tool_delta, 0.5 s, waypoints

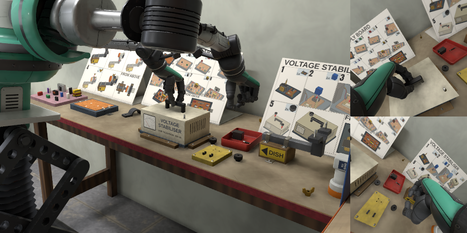R 184 314 1003, 0 100 0, 65 0 76, 4, tips 18 33 107, 18 61 108, 7 43 74, -10 40 66, -21 39 60. L 5 348 1197, 8 99 -13, -63 -5 -77, 8, tips 15 -36 124, 24 -59 125, 8 -59 125, -9 -34 65, -21 -40 53. Base. Camera 1192, 0 32 95, 100 -1 0

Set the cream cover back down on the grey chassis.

R500500500500500500501t500499500i500499500m500500500r500500500l500500500 L500501505510481501492t504469485i497516493m498515493r500500500l500500500
